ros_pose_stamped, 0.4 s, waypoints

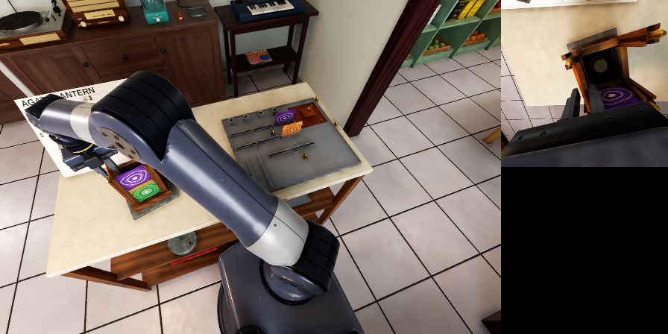R 475 412 197, -1 0 -100, 25 -97 0, 19. Base. Camera 7 132 757, 52 -18 -84, -33 -94 0
pose: {position: {x: 0.4747, y: 0.4121, z: 0.1972}, orientation: {x: -0.992, y: -0.125, z: 0.003, w: 0.001}}
gripper: {position: 0.0193}
base: {forward: 0.0000, left: 0.0000, turn_left: 0.000}

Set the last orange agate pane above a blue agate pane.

pose: {position: {x: 0.4779, y: 0.3899, z: 0.2529}, orientation: {x: -0.989, y: -0.146, z: 0.000, w: -0.001}}
base: {forward: 0.0000, left: 0.0001, turn_left: 0.000}
